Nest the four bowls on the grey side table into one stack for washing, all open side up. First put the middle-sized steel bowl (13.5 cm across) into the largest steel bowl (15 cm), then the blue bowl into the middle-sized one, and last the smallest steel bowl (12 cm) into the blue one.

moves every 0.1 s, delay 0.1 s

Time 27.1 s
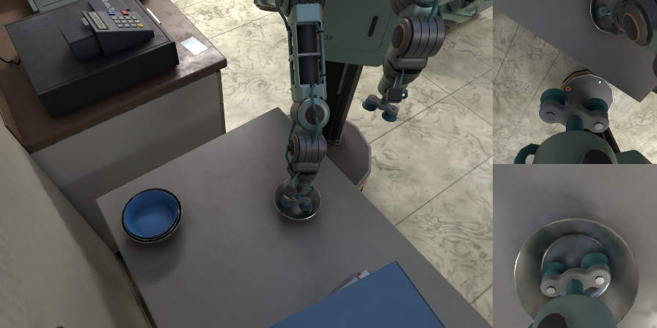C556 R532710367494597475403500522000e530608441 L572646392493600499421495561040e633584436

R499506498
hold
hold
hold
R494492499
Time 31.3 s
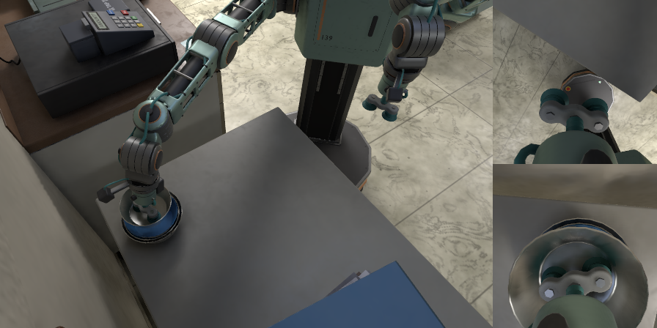C556 R440696352485596478419501559000e481639438 L572646392493600499421495561040e633584436

R499524499
R499521499
R499515499
R500508499
hold
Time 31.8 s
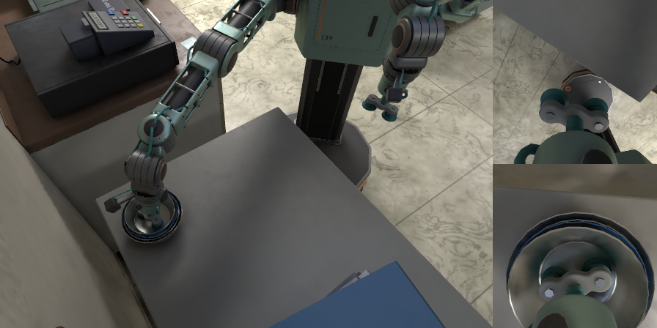C556 R440706353485597479419500559000e481645438 L572646392493600499421495561040e633584436

hold
R499502499
hold
R499502499501500500530
hold
hold
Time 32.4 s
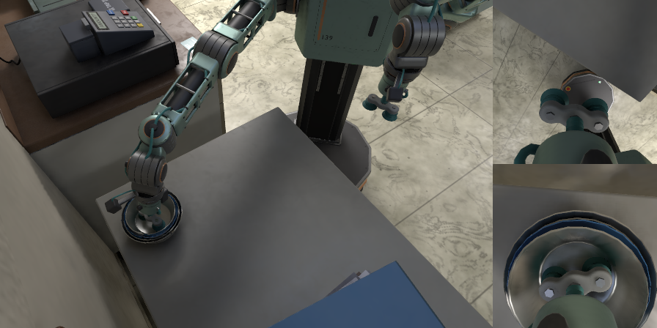C556 R440707353485597480419500559000e480647438 L572646392493600499421495561040e633584436

hold
hold
hold
R500496500
R501486501
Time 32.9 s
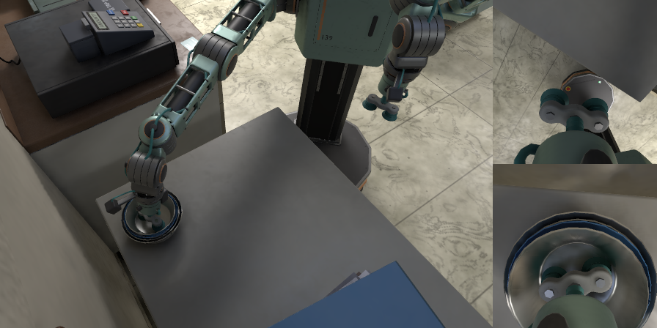C556 R440707353485597480419500559040e480648438 L572646392493600499421495561040e633584436

R502472503499500500500
R504458506
R507453509496500503500
R509457514492499506500
R510462519489499508500e543436510
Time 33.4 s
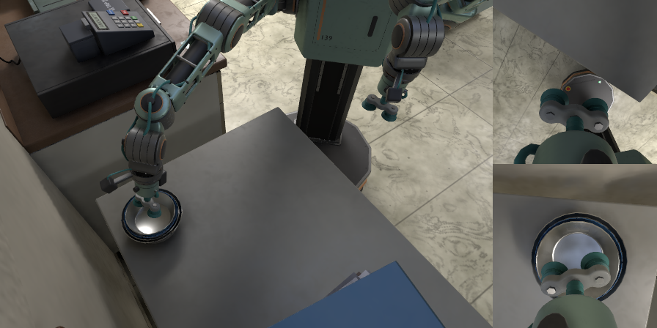C556 R442688355482595474419500558040e485627439 L572646392493600499421495561040e633584436

R511470522487500509500e549447511
R510477523487500510500e547458513
R509482523487500510500
R509484521487499510500
R509485519488499510500
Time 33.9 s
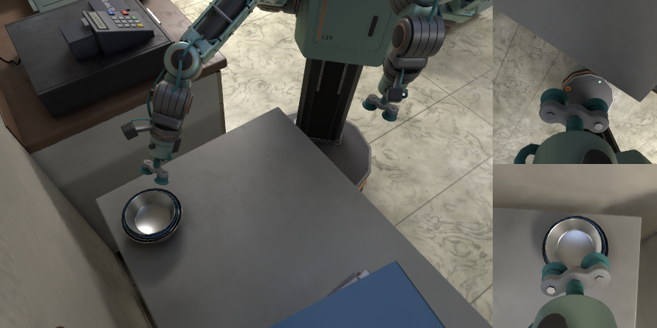C556 R447673368466580451418501557040e509599447 L572646392493600499421495561040e633584436

R508487516490500508500e522484512
R505492511493500505500
R502497506
R500499502499500501500
hold
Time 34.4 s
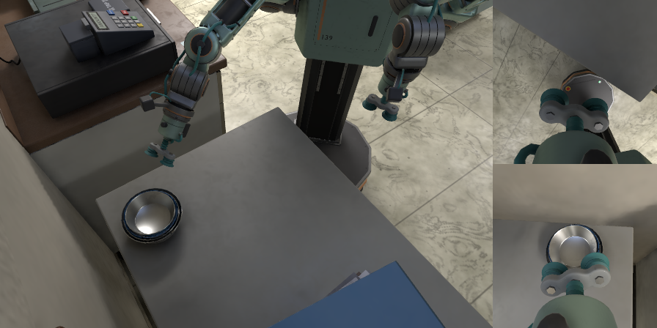C556 R450668374459569440418500557040e520591452 L572646392493600499421495561040e633584436

hold
hold
hold
R500501500
hold
hold
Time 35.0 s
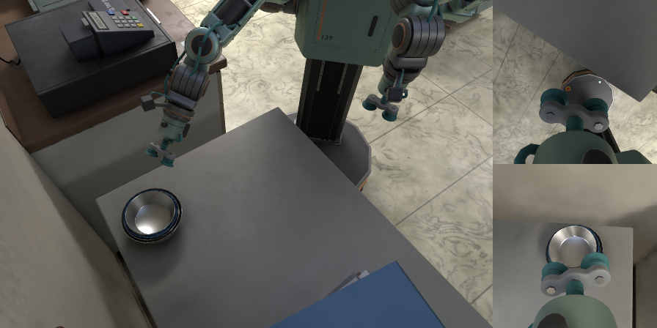C556 R450668374459568440418500557040e520591452 L572646392493600499421495561040e633584436

R501500501
hold
R500500500
hold
hold
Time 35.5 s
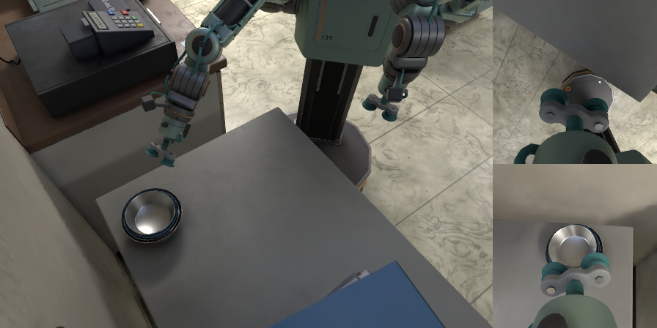C556 R450668374459568440418500557040e520591452 L572646392493600499421495561040e633584436

hold
hold
hold
hold
hold
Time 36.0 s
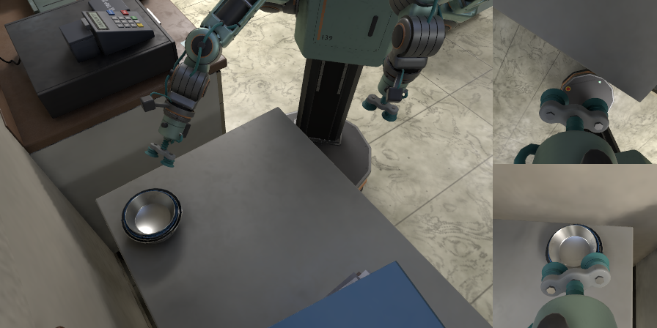C556 R450668374459569440418500557040e520592452 L572646392493600499421495561040e633584436

done
